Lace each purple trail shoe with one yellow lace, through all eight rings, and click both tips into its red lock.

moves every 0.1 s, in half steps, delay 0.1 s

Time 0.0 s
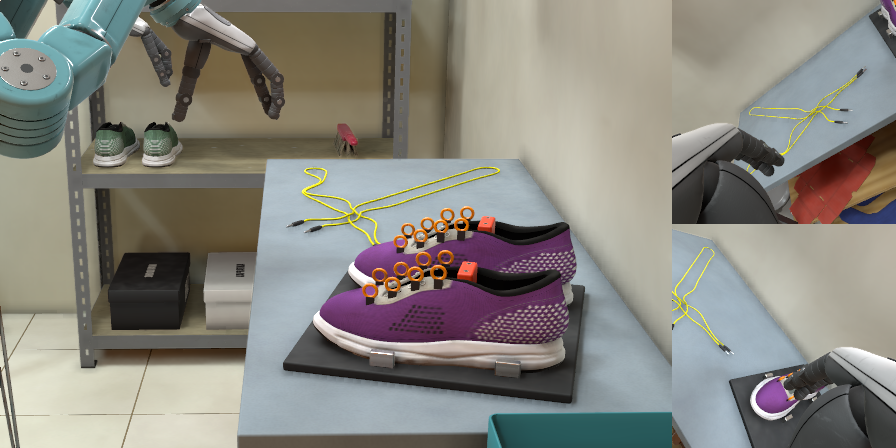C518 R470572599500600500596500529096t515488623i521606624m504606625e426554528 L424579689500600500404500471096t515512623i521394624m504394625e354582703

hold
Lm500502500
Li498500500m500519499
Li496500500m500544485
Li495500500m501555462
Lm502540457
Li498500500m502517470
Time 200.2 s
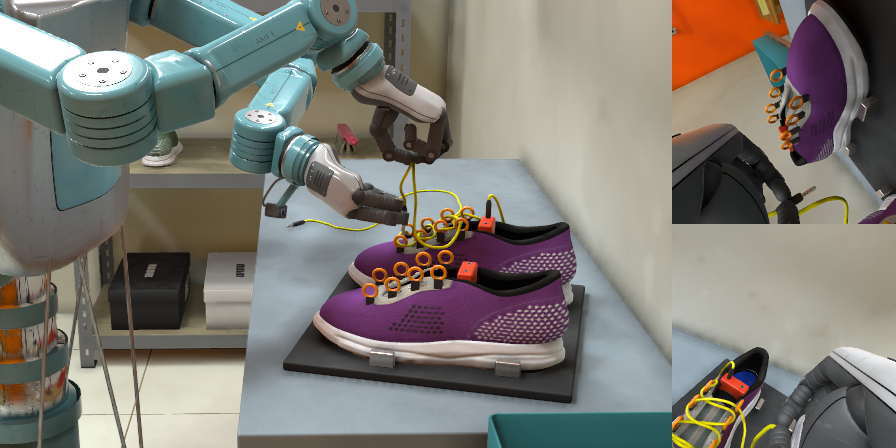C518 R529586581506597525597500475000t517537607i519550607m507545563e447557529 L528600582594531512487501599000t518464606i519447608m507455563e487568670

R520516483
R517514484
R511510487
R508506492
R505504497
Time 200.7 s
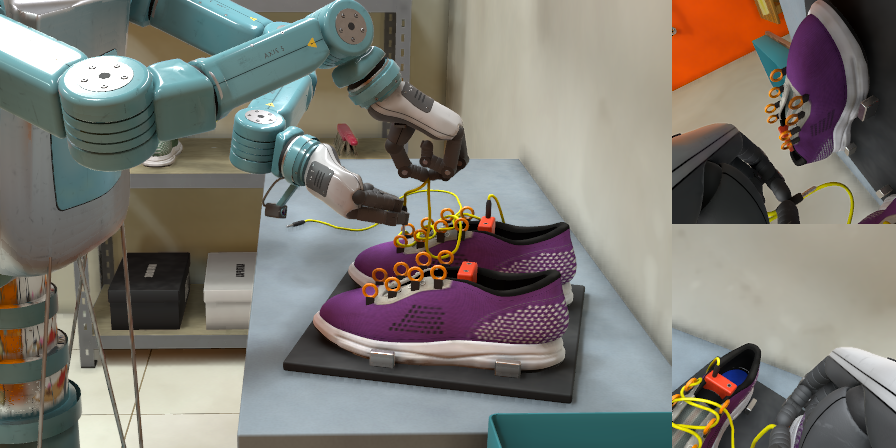C518 R534590576506597525597500475000t517537607i519550607m507545563e447558530 L528600582594531512487501599000t518464606i519447608m507455563e487568670

R502502500
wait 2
Rt501506497i501497498m500500501
Rt501501497i500503499m500500502
Rt501496499i499510500m500500506
Rt500494500i498511501m500498509
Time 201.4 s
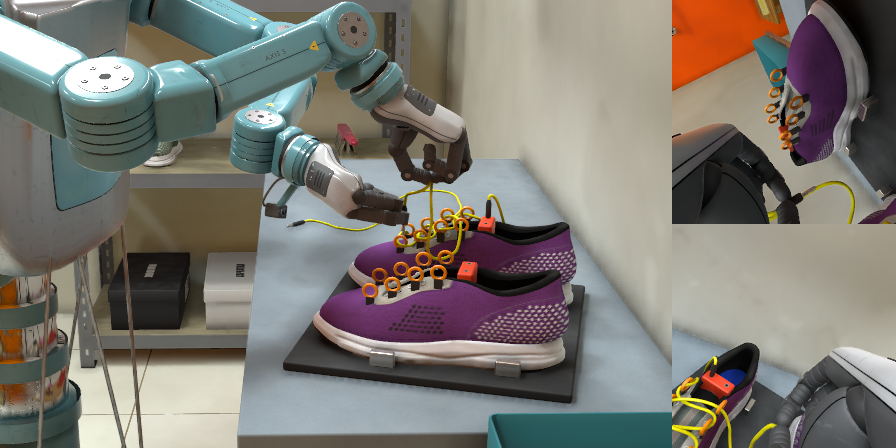C518 R534590576506597525597500475000t517537607i520551607m507545564e447558530 L528600582594531512487501599000t518464606i519447608m507455563e487568670

Ri498509501
Rm500500505
Rt500499500i500501500m500500502
Rm500500502
hold
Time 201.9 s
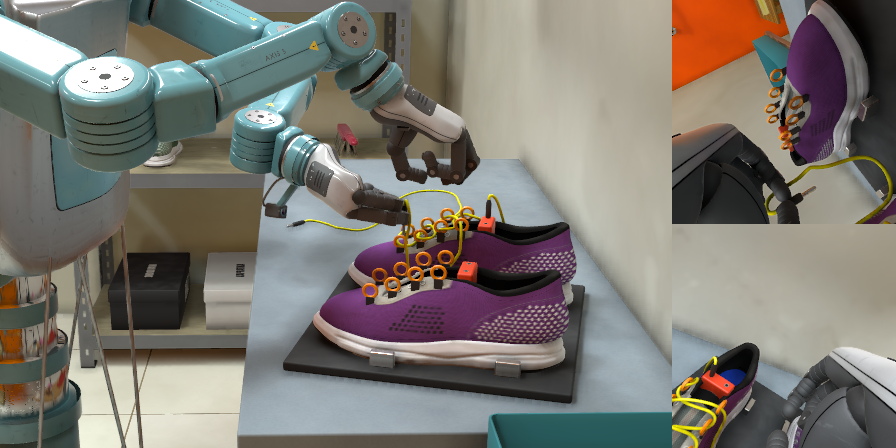C518 R534590576506597525597500475006t517532607i518562608m507543573e447558530 L528600582594531512487501599000t518464606i519447608m507455563e487568670

hold
hold
hold
R500498498
R499496496
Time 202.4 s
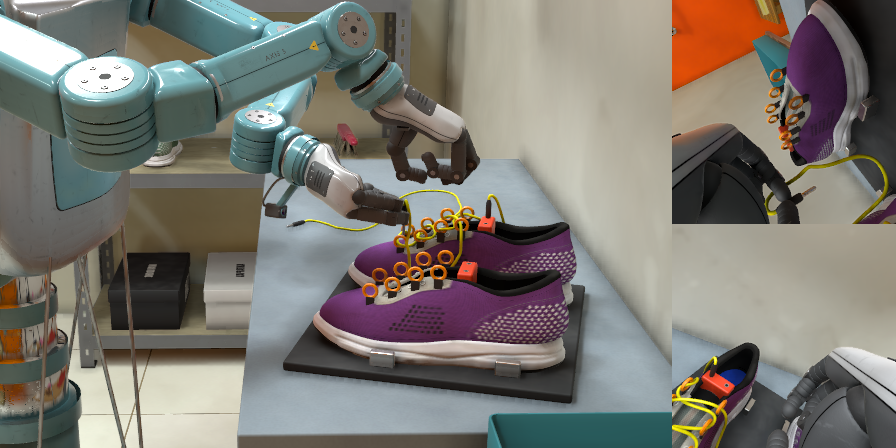C518 R534590576506597525597500475006t517532607i518562608m507543574e447558530 L528600582594531512487501599000t518464606i519447608m507455563e487568670

R497490488
R495482479
R493476471499500496500
R492476467497500488500e476490471
R492482467495500481500e469498465
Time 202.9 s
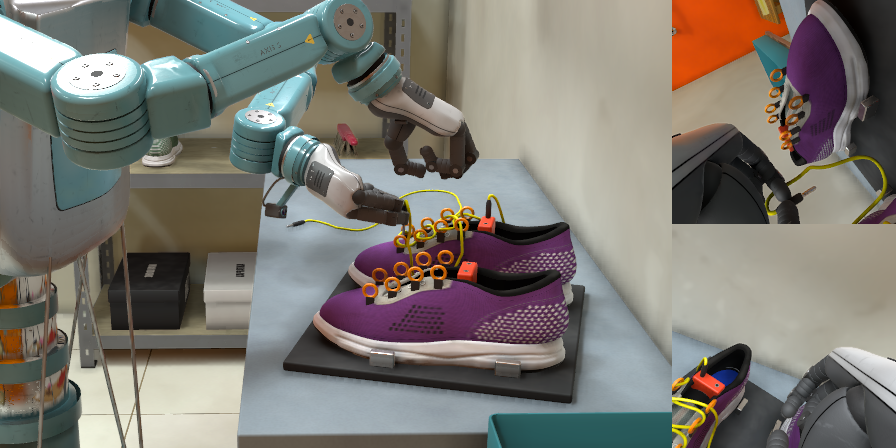C518 R533587572507597525597499475006t517532607i518562608m507543574e446557527 L528600582594531512487502599000t518464606i519447608m507455563e487568670

R492490469495500470500e460512463
R493498473494500467500 L508498500
R493498473493500465500 L519492501
R493500473491500465500 L532488502500498500500
R493500473491500463500 L542486504501496498500
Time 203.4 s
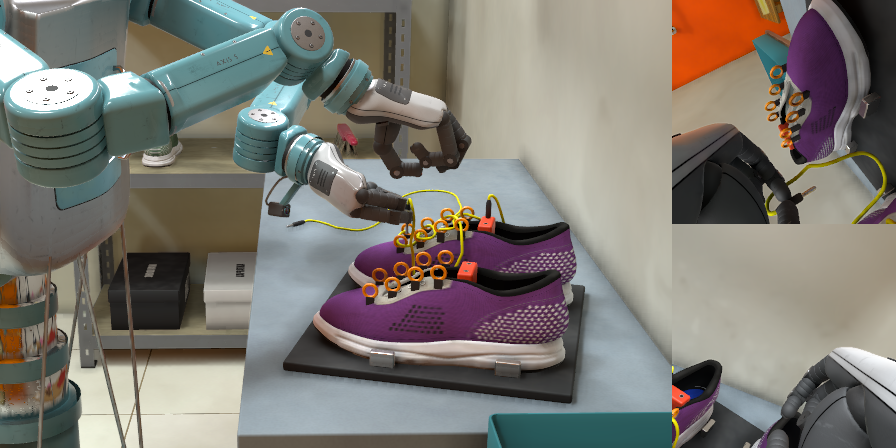C518 R532584564532593519593473475006t517532607i518562608m507543574e436560519 L530600582594531512487502599000t518464606i519447608m507455563e487567670

R494504477491498463500 L548484502501496498500
R495506481493498463500 L550480504501496498500
R500514490493496465500 L552480503502496500500
R501526504493494465500 L553482505502496500500
R504538517493490465500 L549486508500498498500e506482499
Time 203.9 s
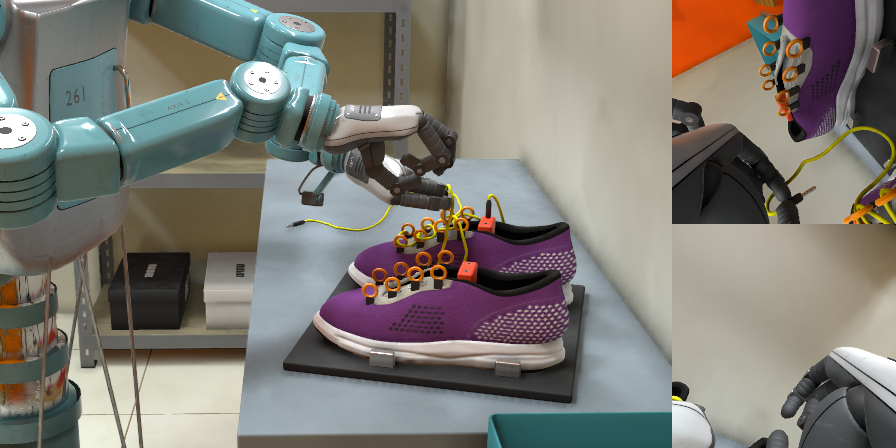C518 R532585558560579514580443480006t517532607i518562608m507543574e424569515 L542595583594529516483500599000t518464606i519447608m507455563e488564670

R506546525493488465500e475574533 L543492514497500497500
R507548527493488465500e475582547 L534502522497502495500
R507544529494490467500e475590564 L528510530497506495500
R506538523495492472500e476582568 L520516530495508495500
R504528516495494481500 L515518525495506495500
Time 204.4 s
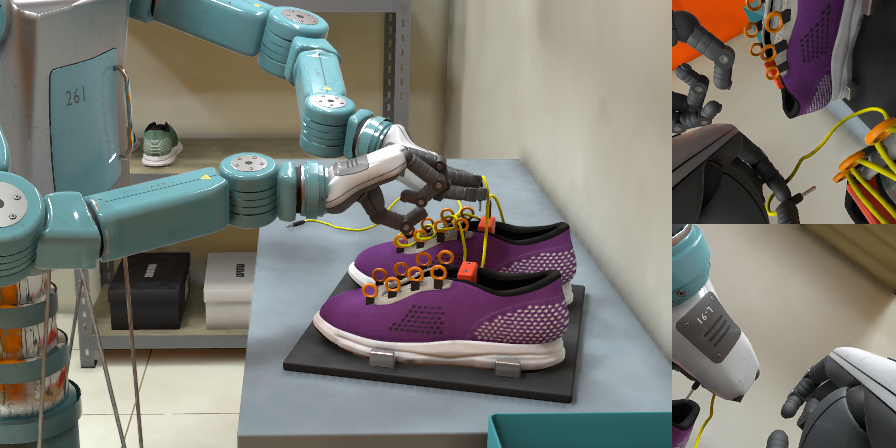C518 R535594565580558517560421491006t517532607i518562608m507543574e418589525 L553594587595526515484503599000t518464606i519447608m507455563e490562673

R502516508497496488500 L510518516
R500506502 L504512507
L500508502500500498500
hold
hold
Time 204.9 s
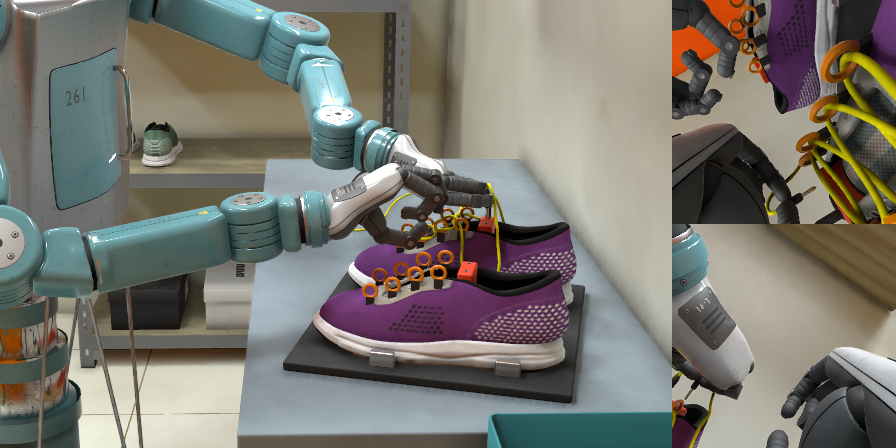C518 R535598567584551518552415494006t517532607i518562608m507543574e415598533 L555598591596524511487505599000t518464606i519447608m507455563e490565677

hold
hold
hold
hold
L500500500503500503500
L500502498506500507500
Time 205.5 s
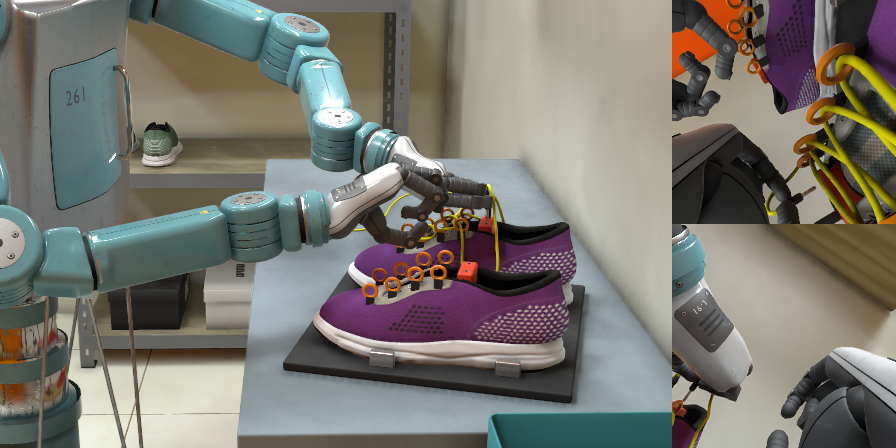C518 R535598567584551518552415494006t517532607i518562608m507543574e415598533 L555598591596524511487506599000t518464606i519447608m507455563e489565677

L500504498506500509500
L500506500506500509500
L502508500
L500510500
L500512500
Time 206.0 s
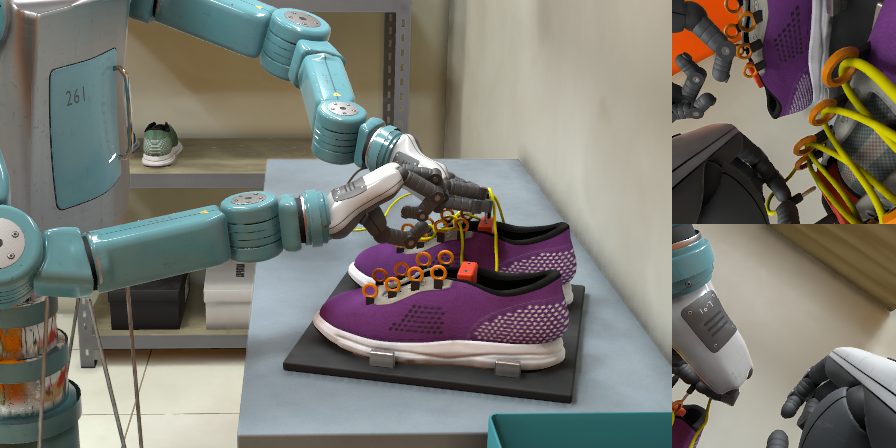C518 R535598567584551518552415494006t517532607i518562608m507543574e415598533 L555599591595529512487500599000t518464606i519447608m507455563e490564676

L500508500
hold
hold
hold
hold
hold
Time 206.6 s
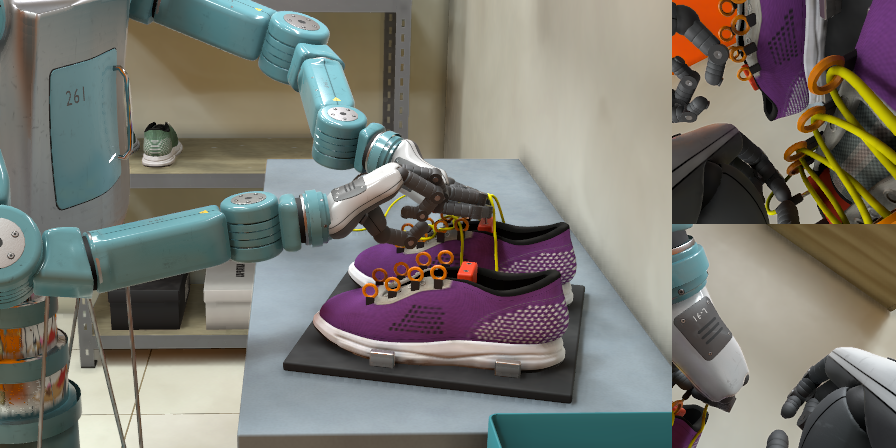C518 R535598567584551518552415494006t517532607i518562608m507543574e415598533 L555601591595529512487500599000t518464606i519447608m507455563e490565676

hold
Lt501493497i502507496
hold
Li501508496
L500502502t501493496
L500506502t501491495i500509494
